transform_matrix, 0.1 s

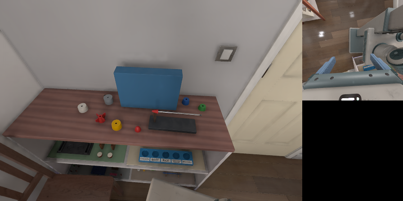R 11 -275 1096, -11 14 -98, -11 98 15, 110. Base. Head 17 46. Camera 0 174 1493, 67 21 -72, 30 -96 0
matrix: -0.988 -0.108 -0.111 0.011 -0.123 0.983 0.139 -0.275 0.094 0.151 -0.984 1.096; gripper: 0.110
base: 0.000 0.000 0.000
head: 0.300 0.799

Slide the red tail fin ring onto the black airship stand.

matrix: -0.976 -0.152 -0.157 0.057 -0.181 0.964 0.192 -0.246 0.122 0.216 -0.969 1.083
